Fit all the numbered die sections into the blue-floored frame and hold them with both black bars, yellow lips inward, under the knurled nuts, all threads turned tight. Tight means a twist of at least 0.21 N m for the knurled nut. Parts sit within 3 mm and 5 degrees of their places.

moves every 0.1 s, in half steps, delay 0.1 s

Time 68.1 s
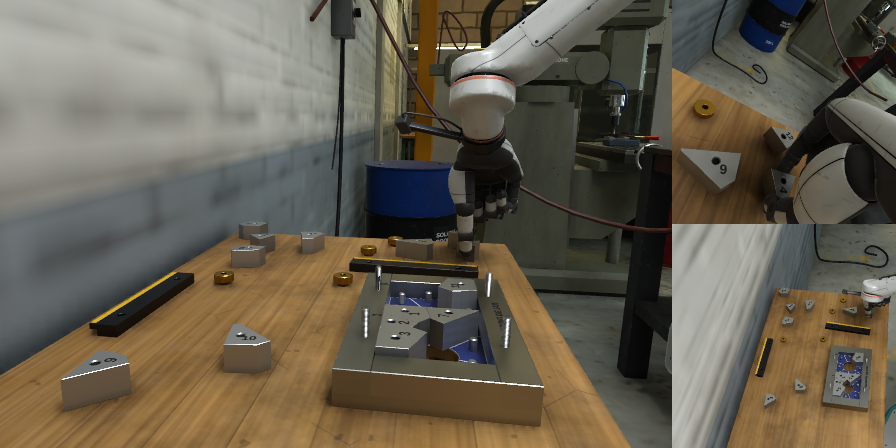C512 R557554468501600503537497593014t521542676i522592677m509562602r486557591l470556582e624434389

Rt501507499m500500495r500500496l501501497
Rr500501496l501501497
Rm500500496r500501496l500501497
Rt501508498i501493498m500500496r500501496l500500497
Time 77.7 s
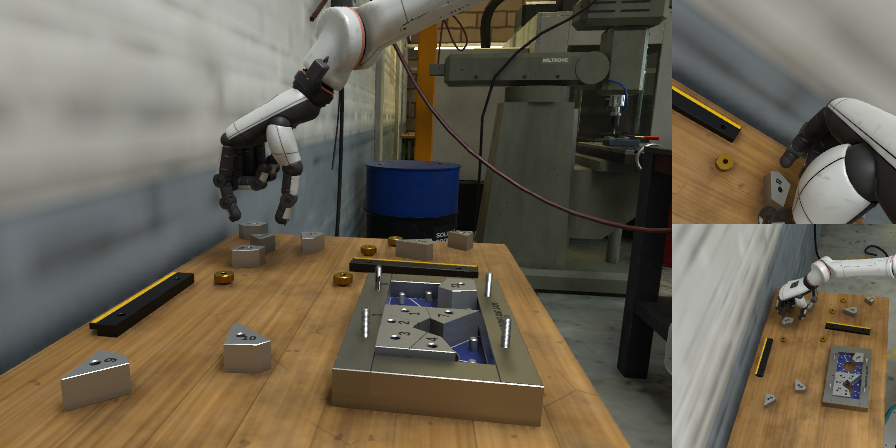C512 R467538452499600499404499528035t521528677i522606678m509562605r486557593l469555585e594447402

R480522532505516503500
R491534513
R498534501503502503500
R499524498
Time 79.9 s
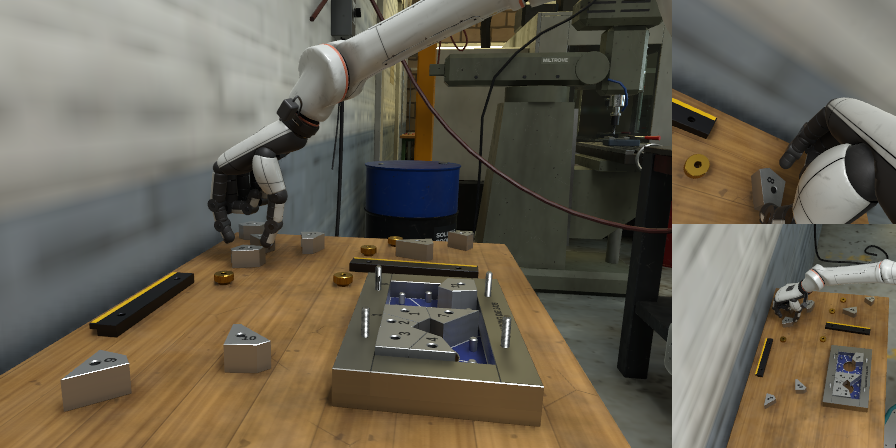C512 R463550458498600501408498539031t521530677i522604678m509561605r486557593l470555584e586453406

R502510499
R502502501
hold
R502498499
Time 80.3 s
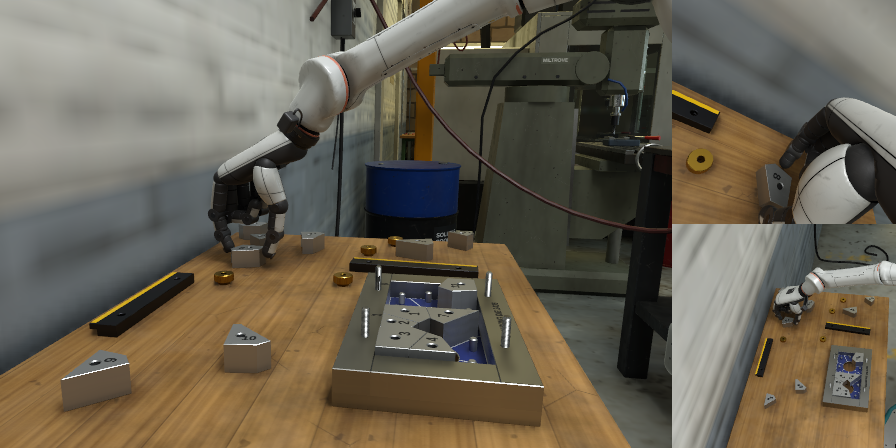C512 R463554458498600501408498539033t521529677i522605678m509561605r486557594l470555585e585454406

hold
Rt500505500i500496500
hold
Rt500505500i500496500
Rt500504500i499496500
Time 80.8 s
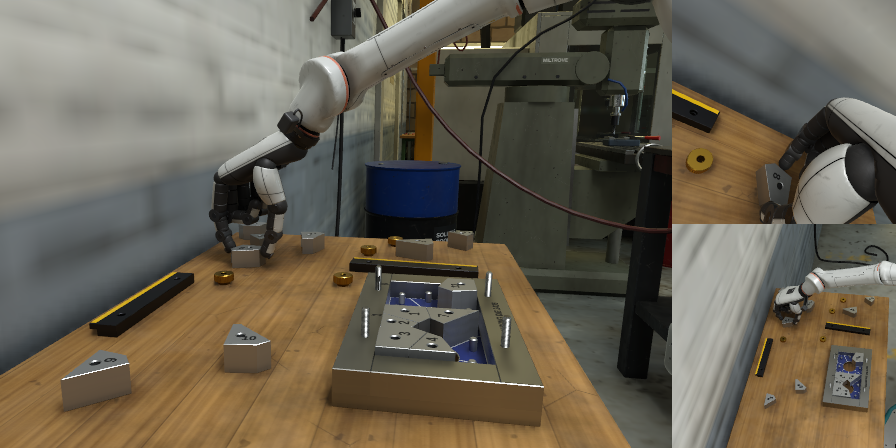C512 R463554458498600501408498539027t521533677i522602678m509561605r486557594l470555585e585454406

Rt500504500i499496500
Rt500499500i500495500
Ri500495500
Rt500502500i500499500
Rt501511498i501491498m500500498r500500498l500501498
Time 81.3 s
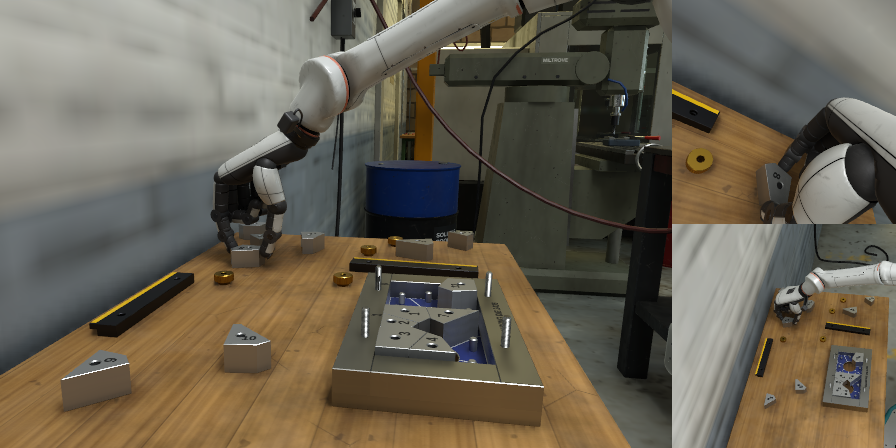C512 R463554458498600501408498539025t521533677i522598678m509561605r486557594l470555585e586454406

Rt501520495i502483495m500499495r500500496l500500496
Rt502524493i503477493r500500496l501500496
Rt502523494m500500495r500500496l501501496
Rt502523494i503477494m500500495r499500496l501501496
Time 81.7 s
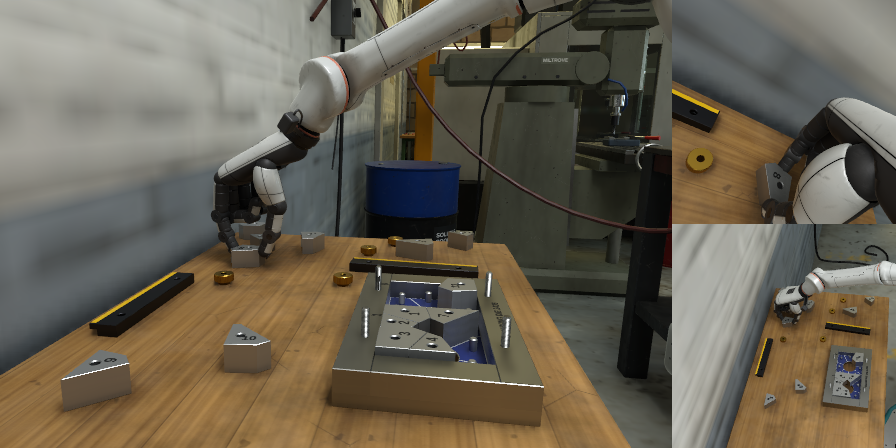C512 R463554458498600501408498539021t522537676i522596678m509561601r486557590l470556581e585454406

Rr499500496
Rm500500496r500501496l500501497
Rm500500496r500501496l500501497
hold
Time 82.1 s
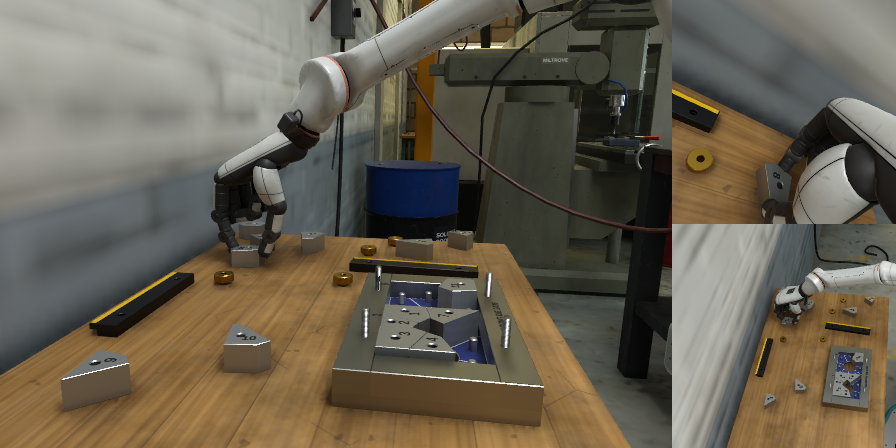C512 R463554458498600501408498539021t521536676i522596678m509561595r486558585l470557577e585454406

Rm500501496r500501496l500501497
R502496499
R502488499
R502476499m500502498r499502499l500501499
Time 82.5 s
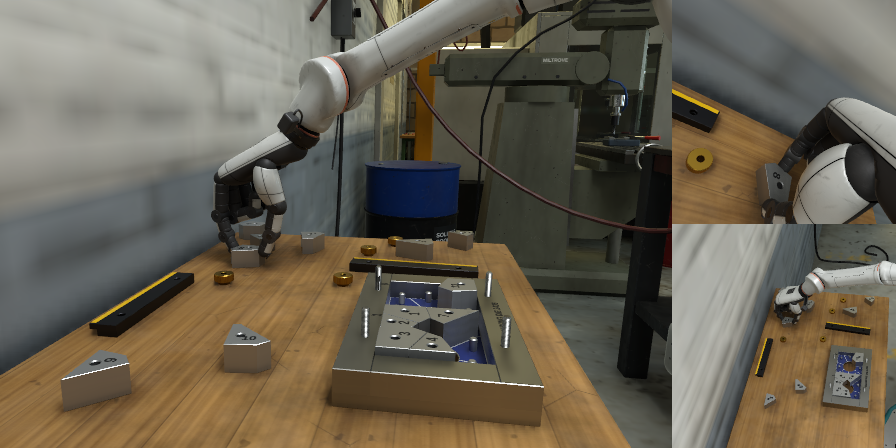C512 R463554458498600501408498539021t522536676i522596678m509562591r486559581l469558573e586454406

R503456497
R509434493500496500500
R523422479500482500500r500502499
R543428461500466500500
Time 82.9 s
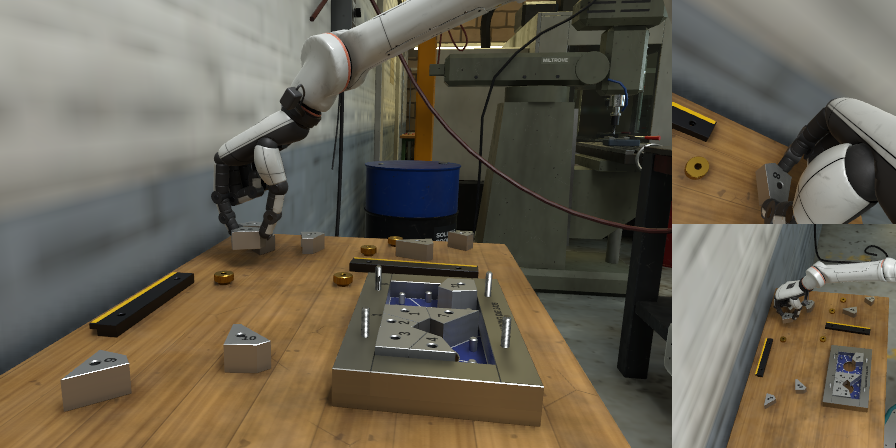C512 R464543457498600501407498536022t521536676i522596678m509564589r486560580l469559573e588452405

R556450447500454500500
R561474442499450498500
R564488439498446499500
R569494435496442499500
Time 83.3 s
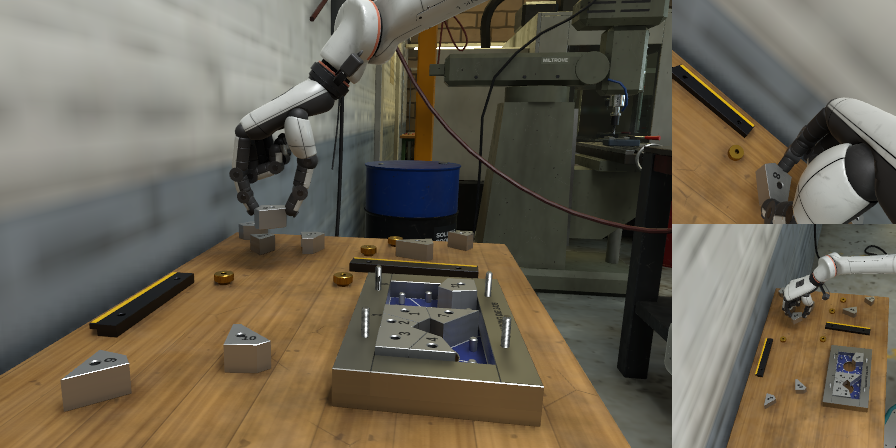C512 R476534445498600502400497502022t521536676i522596678m509564589r486561579l469559572e599444401

R576498429497438497500
R582500421497432497500
R587500416495426497500
R589498416495424495500
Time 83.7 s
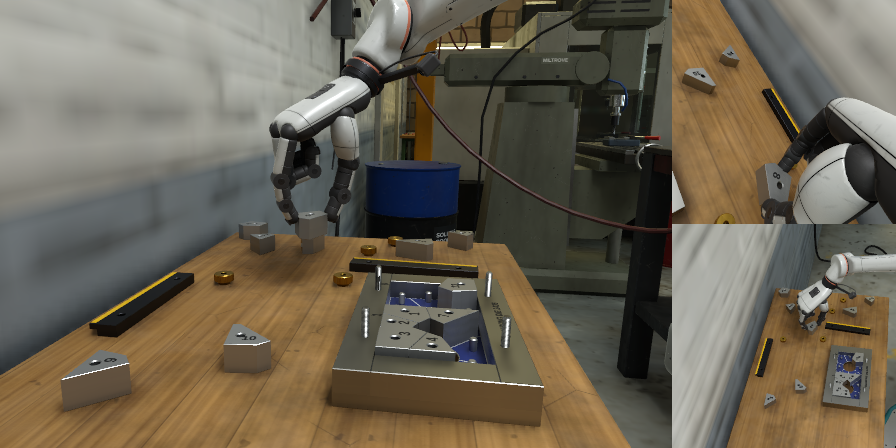C512 R493534429496600501411497455022t521536676i522596678m509564589r486561579l469559572e607439398

R590498413496422495500
R587500416496426495500
R580500422496434493500
R567504436496444493500
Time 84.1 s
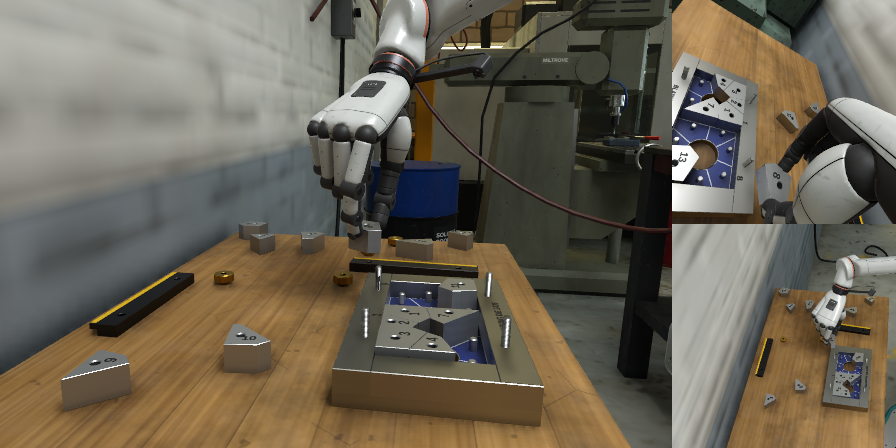C512 R511534411496600500449498414022t522536676i522596678m509564589r486561579l469559572e612437395

R544512457496462493500
R525520477496478493500
R512522491
R506516498
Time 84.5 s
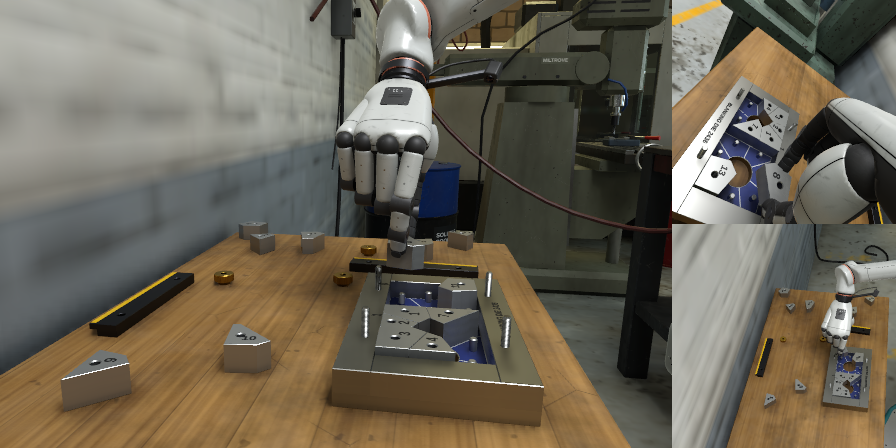C512 R519537403499600499472498404022t522536676i522596678m509564589r486561579l469559572e613437393

R504506499
hold
hold
hold
R502498501
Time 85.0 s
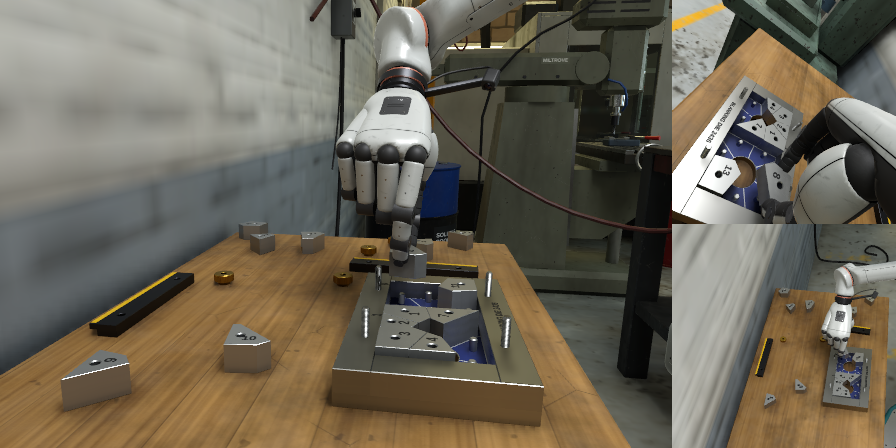C512 R520539403500600498472498404022t522536676i522596678m509564589r486561579l469559572e611437394

R502502501
R504506501
R504508501498500499500
R502508501
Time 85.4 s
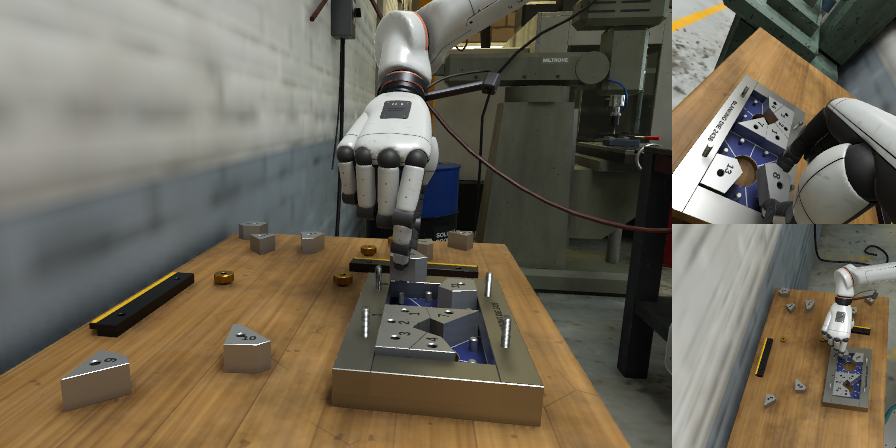C512 R520540403500600497472498404022t522536676i522596678m509564589r486561579l469559572e611437394

R502508499
R502506499
R502504499
R502504501
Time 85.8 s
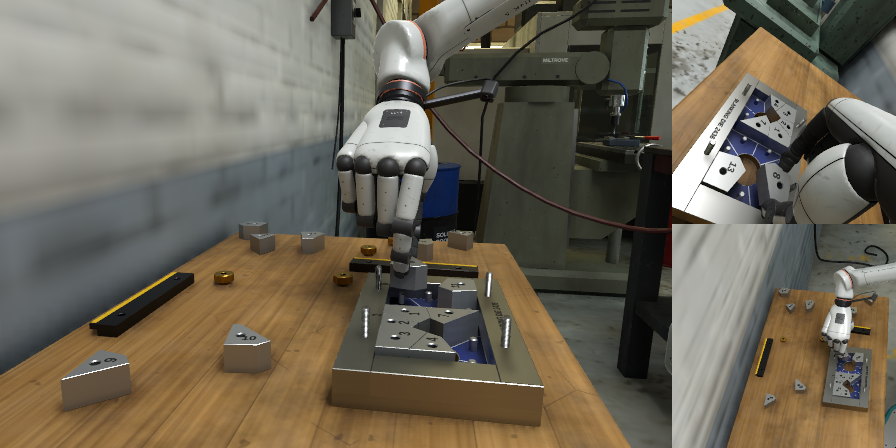C512 R520543403501600497472497404022t522536676i522596678m509564589r486561579l469559572e609438395

R502506501
R502506499
R502506499
R501506502
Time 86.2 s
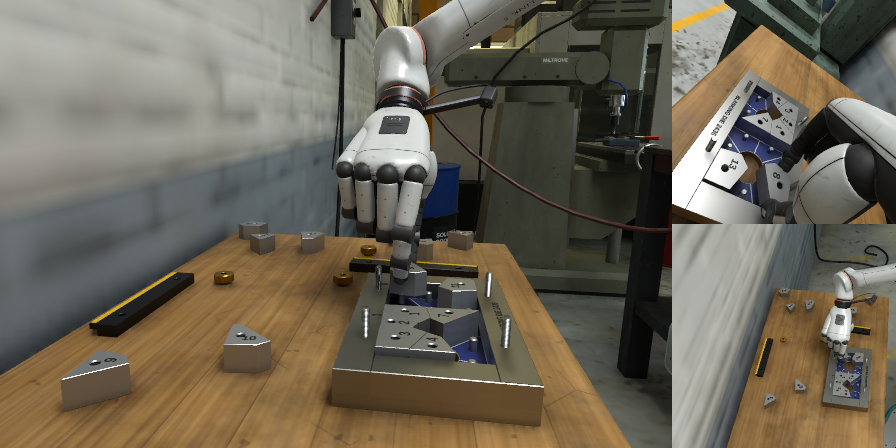C512 R520545403501600497472497404022t522536676i522596678m509564589r486561579l469559572e609438396

R501508502
R502508501
hold
R502498499
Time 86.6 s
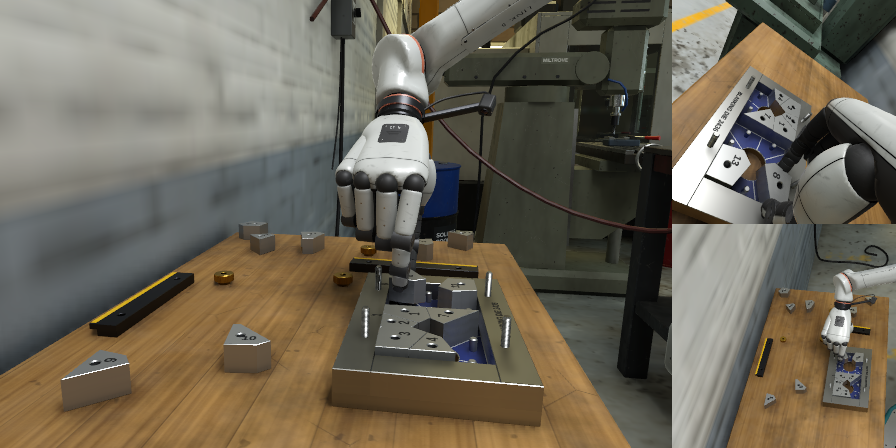C512 R520547403501600497472497404022t521536676i522596678m509564589r486561579l469559572e608439396

hold
hold
R502494499t501520495i502481495
Rt501508498i501492498
Rt500499500i500501500
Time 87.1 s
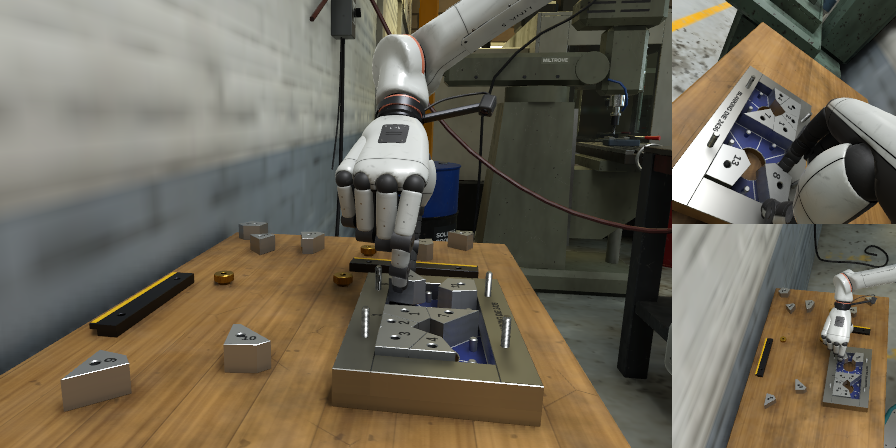C512 R520547403501600497472497404023t521536676i521596678m509564589r486561579l469559572e608439396

R502492499t500499500
R502482499t500499500i500501500
R502474501t500496500i500504500m500499503r500499502l500499502
R498464509501502502500t500492500i500508500m500499508r500496505l501497504
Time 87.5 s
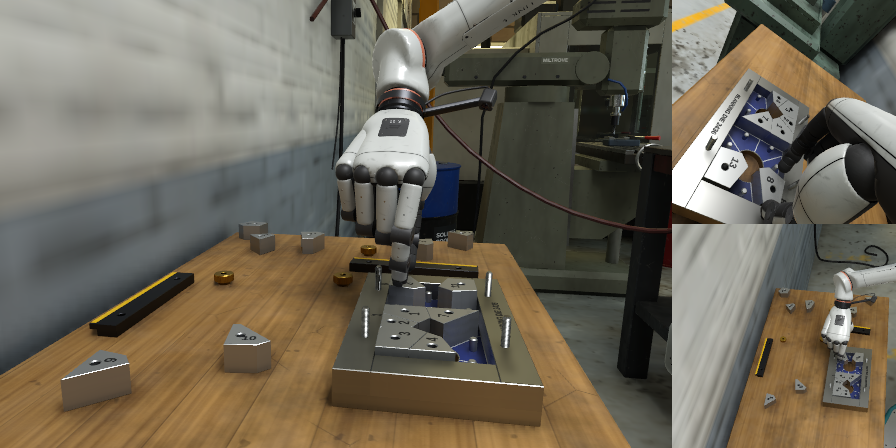C512 R520545403501600497472497404025t521535676i521598678m509564589r486561579l469559572e608438396

R491458519501508502500m500499508r500497509l502496506
R475466544503522503500m500500509r500500506l501498507
R461484571504536505500m500500508r500499504
R450496588505544509500m500499507r500500503l500500503
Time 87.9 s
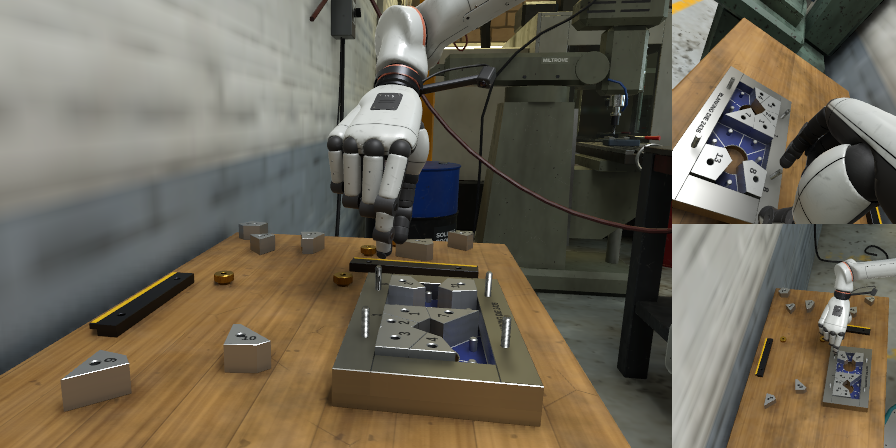C512 R515537410498600498461498408035t521528676i521605678m509562600r486559588l470556580e610438396

R441498601505550511500m500500503l500500503
R438498606507554511500m500500502r500500503
R435498611511556511500r500500503l501500502
R435500609513556511500
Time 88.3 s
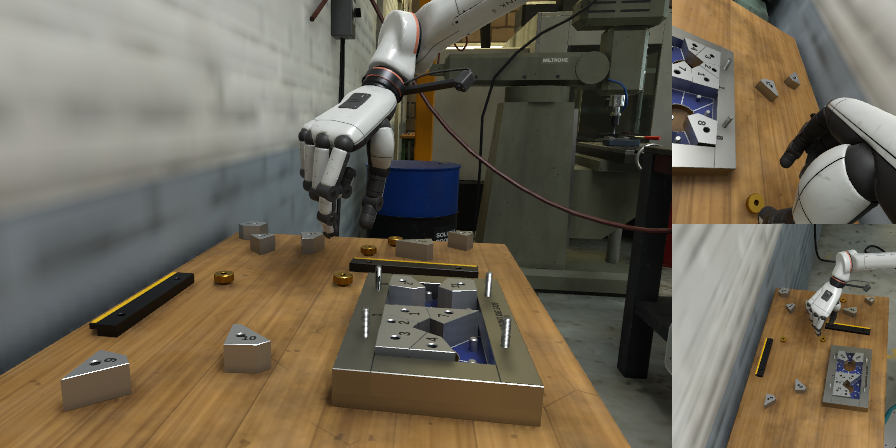C512 R504537430494600502433498426035t522527676i521605678m509562604r486558591l469556583e608440401

R433498610513556511500r500499502l501500501
R433498610513556509500
R432496608515556508500
R432496606517554508500
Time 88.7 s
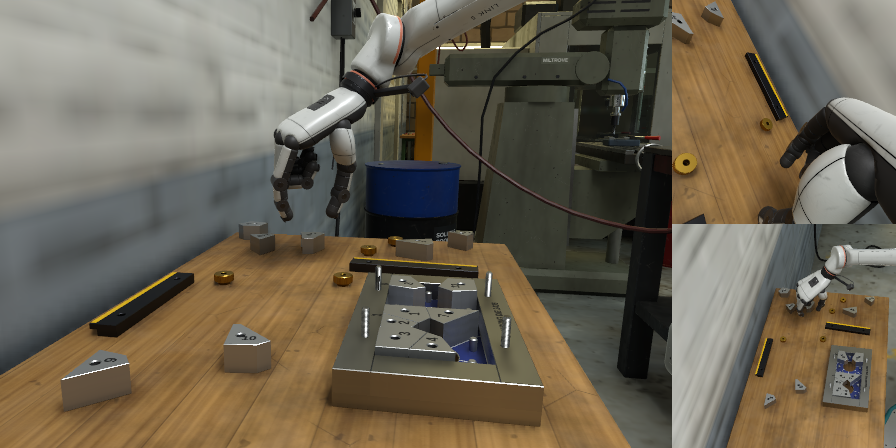C512 R487538458494599513406499465035t521527676i521605678m509562605r486557594l470556584e603443406

R433496603516552506500
R434498599516550506500
R433496597518550503500
R439496587515546502500
